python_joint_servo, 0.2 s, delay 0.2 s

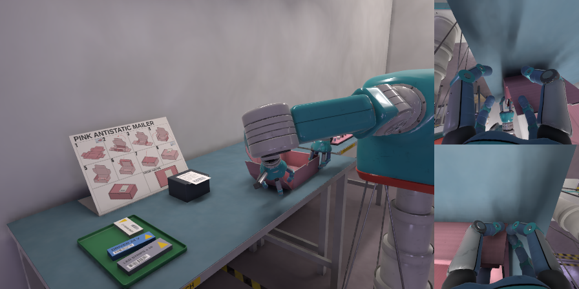R joints 54 37 -62 114 59 -94 -57, 382 -123 824, 8 3 -100, -73 68 -4, 9, tips 0 -14 121, 8 0 119, 0 9 120, -12 0 121. L joints 46 86 -66 131 -94 36 98, 354 241 879, 20 -55 -81, 72 64 -26, 66, tips 0 40 123, 40 0 123, 0 -40 123, -39 0 123. Torso joints 434. Base. Camera -168 1027 1282, 69 -67 -27, -71 -71 -5
right.servo_j([0.937, 0.648, -1.087, 1.992, 1.031, -1.648, -0.996])
right.gripper.move(0.009)
right.move_thumb(0.000, -0.014, 0.121)
right.move_index(0.008, 0.000, 0.119)
right.move_middle(0.000, 0.009, 0.120)
right.move_ring(-0.012, 0.000, 0.121)
left.servo_j([0.799, 1.498, -1.152, 2.295, -1.649, 0.634, 1.709])
left.gripper.move(0.066)
left.move_thumb(0.000, 0.040, 0.123)
left.move_index(0.040, 0.000, 0.123)
left.move_middle(0.000, -0.040, 0.123)
left.move_ring(-0.039, 0.000, 0.123)
torso.move(0.434)
base.move(0.000, 0.000, 0.000)

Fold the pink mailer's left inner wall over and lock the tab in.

right.servo_j([0.931, 0.646, -1.092, 1.985, 1.024, -1.640, -1.000])
right.gripper.move(0.000)
right.move_thumb(0.000, -0.007, 0.118)
right.move_index(0.005, 0.000, 0.117)
right.move_middle(0.000, 0.002, 0.117)
right.move_ring(-0.002, 0.000, 0.116)
left.servo_j([0.630, 1.351, -1.120, 2.365, -2.247, 0.488, 2.009])
left.gripper.move(0.082)
left.move_thumb(0.000, 0.048, 0.123)
left.move_index(0.048, 0.000, 0.123)
left.move_middle(0.000, -0.048, 0.123)
left.move_ring(-0.049, 0.000, 0.123)
torso.move(0.437)
